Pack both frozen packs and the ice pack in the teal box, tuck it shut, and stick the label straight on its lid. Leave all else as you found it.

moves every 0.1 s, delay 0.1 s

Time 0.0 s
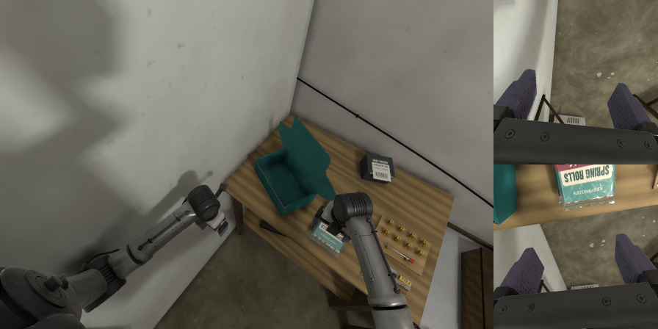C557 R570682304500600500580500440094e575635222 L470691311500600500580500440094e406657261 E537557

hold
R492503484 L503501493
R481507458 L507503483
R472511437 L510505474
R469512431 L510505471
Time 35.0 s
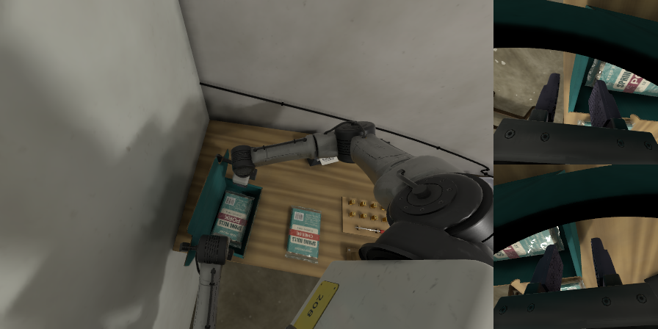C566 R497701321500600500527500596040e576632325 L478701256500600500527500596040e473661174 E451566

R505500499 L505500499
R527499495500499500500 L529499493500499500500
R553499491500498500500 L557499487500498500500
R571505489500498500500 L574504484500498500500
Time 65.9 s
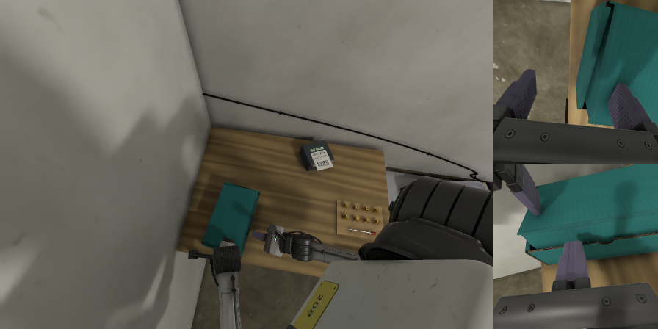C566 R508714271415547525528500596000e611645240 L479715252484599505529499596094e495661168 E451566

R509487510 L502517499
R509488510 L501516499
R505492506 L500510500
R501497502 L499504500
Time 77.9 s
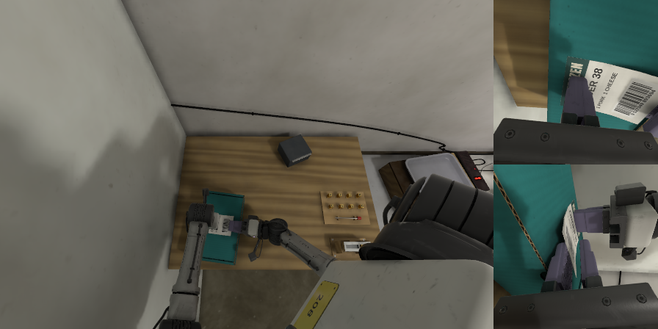C566 R487717279403521513479402503014e579656230 L462722282496600501599504487000e462652204 E451566

R541510495
R527525497
R506535500
R488527502
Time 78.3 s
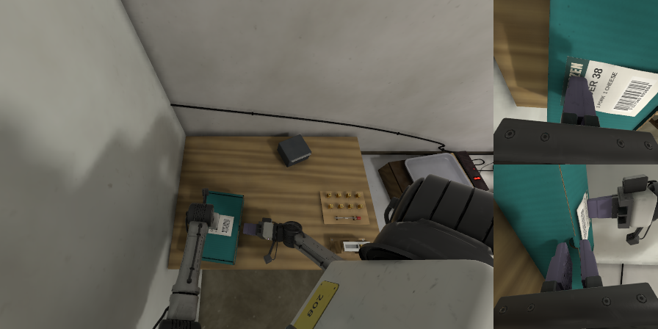C566 R498726278403521513480402503014e580656231 L462722282496600501599504487000e461652204 E451566

R485513502
R491504502
hold
hold
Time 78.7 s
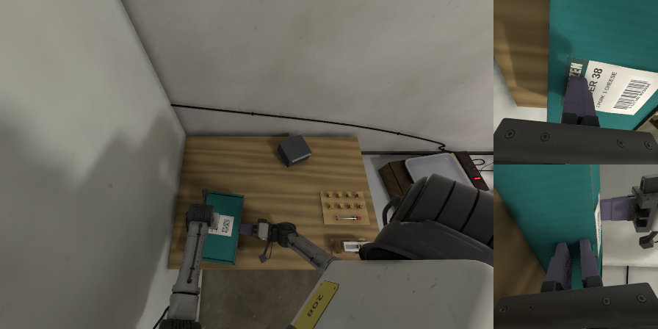C566 R494729278403520513480402503015e575657233 L462722282496600501599504487000e461652204 E451566

hold
L504503499
L509503498
L517504497
L524504496
L525505496
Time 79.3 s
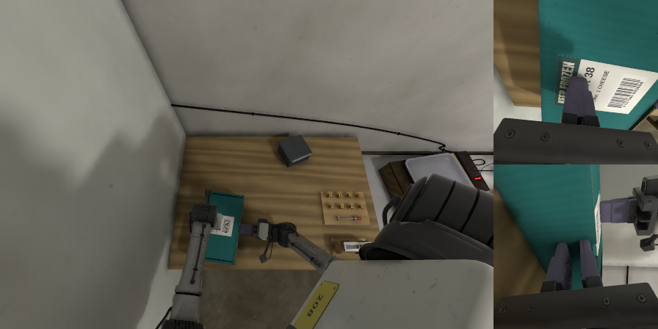C566 R494729278403520513480402503015e575657233 L465722282495600501599505487000e463652204 E451566

L526505495
L527505495
L527505495
L527506495
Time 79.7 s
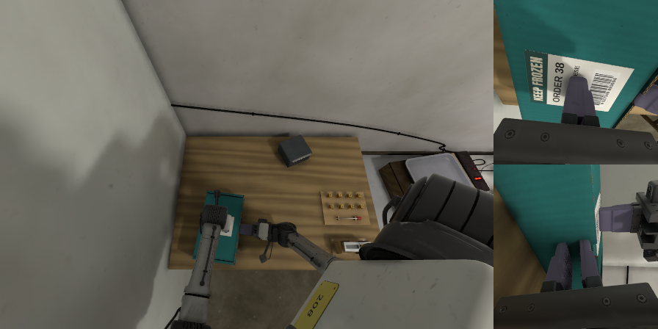C566 R494729278403520513480402503014e575657233 L475723281495600501599505487000e468654203 E451566

L527506495
L528505494
L527505494
L518505496
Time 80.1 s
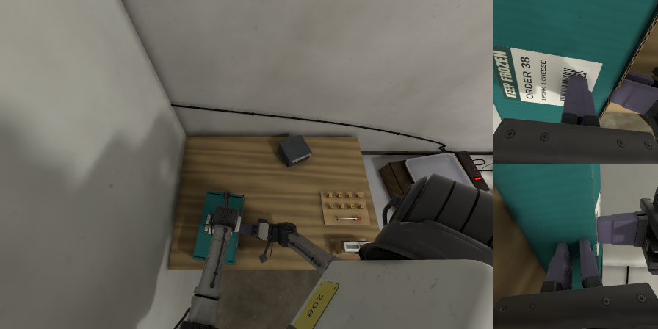C566 R494729278403520513480402503014e575657234 L483723280495600501599505486000e473655202 E451566

hold
hold
R504498499 L506491497
R510495499500500499540 L505478494500500499540
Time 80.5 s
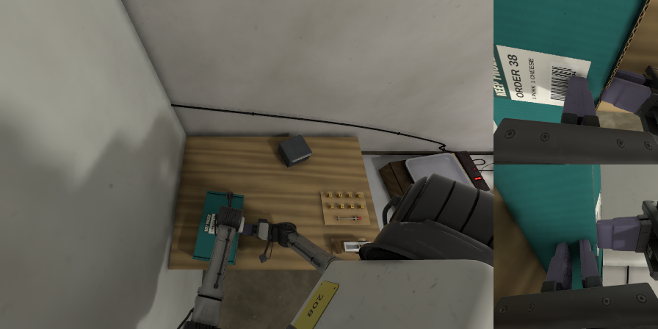C566 R494729278403520513480402503014e575657234 L484723280495600501599505487000e473655202 E451566

R515489503500500500540e514495493 L496467485500500500540
R514483509500500500540e517495495 L488466473500500500540
R511475517500500500540e522495500 L481465459499500500540
R510467524500500500540e527495505 L479465450499500499540
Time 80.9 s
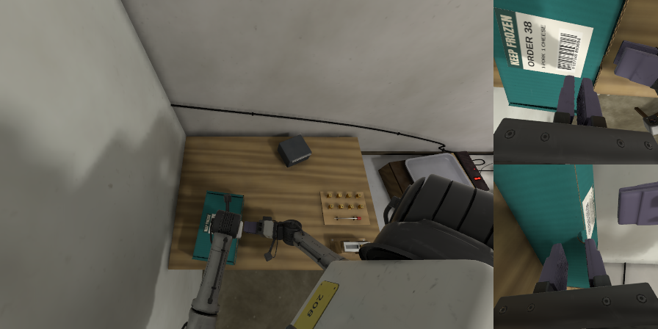C566 R499724280403521513479402503030e580656231 L483710272496600501599505486013e470657194 E451566

R510463529500500500540e528495510 L477465447500500500540
R508465527500500500540 L479468450500500500540
R505478518500500500540 L486479467499499500540
R502491507500500501532 L494492486499499500540
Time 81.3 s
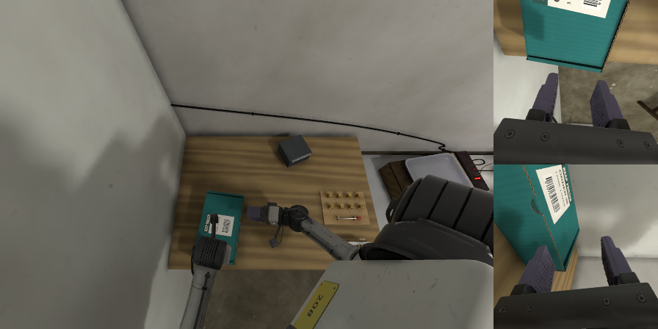C566 R503710291403521513479402503066e592654235 L474697252496600501599504486049e461658174 E451566

L499499498500500500540
L499500499500500500532
L500500499
hold
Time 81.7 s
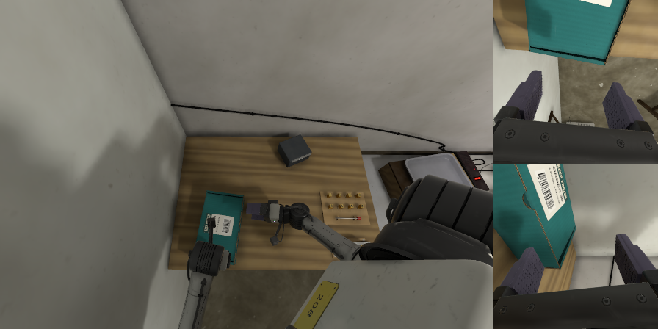C566 R503709292403521513479402503094e593653236 L474696250496600501599504487085e460658170 E451566

hold
hold
hold
hold
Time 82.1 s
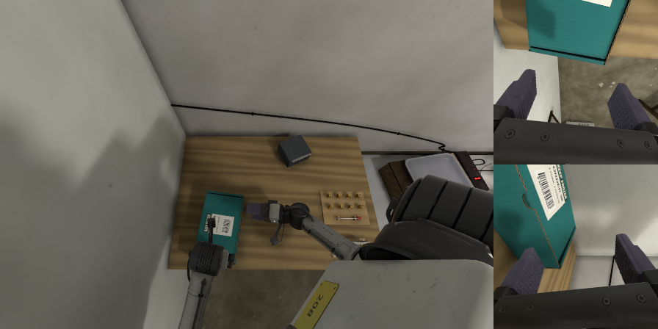C566 R503709292403521513480402503094e593653236 L474696250496600501599504487094e460658170 E451566

hold
hold
hold
hold
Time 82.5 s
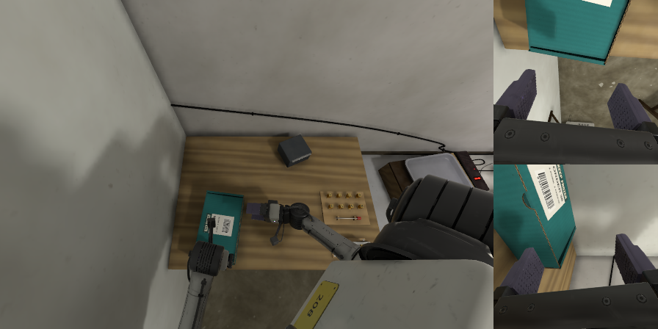C566 R503709292403521513480402503094e593653236 L474696250496600501599504487094e460658170 E451566

done
